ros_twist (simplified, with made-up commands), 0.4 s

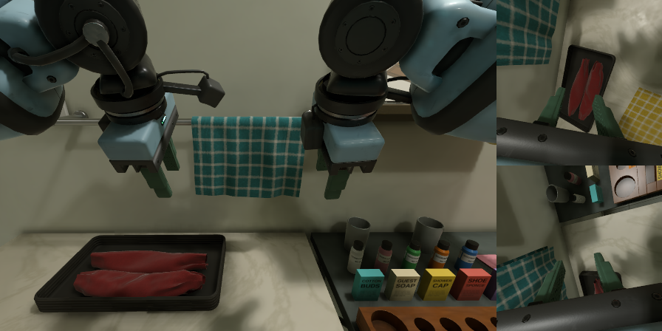R 544 -124 1111, 46 -12 -88, -89 0 -46, 46. L 545 125 1112, 46 0 -89, -89 0 -46, 43. Base. Head 0 20. Camera 239 0 1242, 94 0 -34, 0 -100 0

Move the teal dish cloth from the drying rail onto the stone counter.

right_twist: {linear: {x: 0.155, y: 0.008, z: 0.104}, angular: {x: -0.01, y: -0.12, z: -0.01}}
right_gripper: {position: 0.046}
left_twist: {linear: {x: 0.150, y: -0.021, z: 0.109}, angular: {x: 0.00, y: -0.13, z: 0.00}}
left_gripper: {position: 0.046}
cmd_vel: {linear: {x: 0.000, y: 0.000}, angular: {z: 0.000}}
head: {pan: 0.00, tilt: 0.00}
